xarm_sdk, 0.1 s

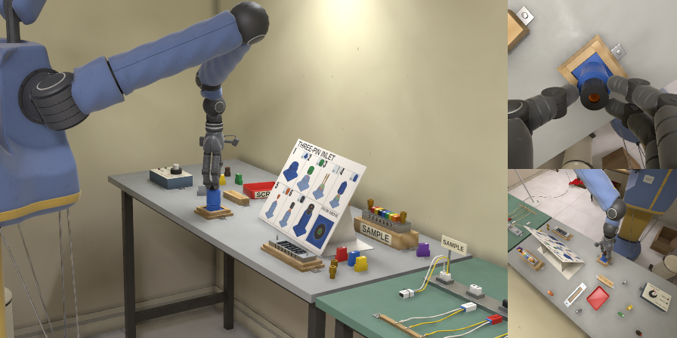R 691 -140 118, 0 0 -100, -79 -62 0, 31, tips 0 -27 176, 15 27 178, -15 27 178. Camera -1012 -2245 859, 65 72 -25, 75 -66 1
arm.set_servo_cartesian([690.9, -139.7, 117.8, 179.9, 0.0, -51.9])
arm.set_gripper_position(175)
arm.move_thumb(0.0, -27.3, 175.9)
arm.move_index(15.2, 26.5, 177.9)
arm.move_middle(-15.2, 26.7, 177.6)

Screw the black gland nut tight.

arm.set_servo_cartesian([689.6, -138.7, 117.4, 179.9, 0.1, -26.9])
arm.set_gripper_position(189)
arm.move_thumb(0.0, -28.9, 175.9)
arm.move_index(15.2, 27.4, 178.2)
arm.move_middle(-15.2, 27.6, 177.6)
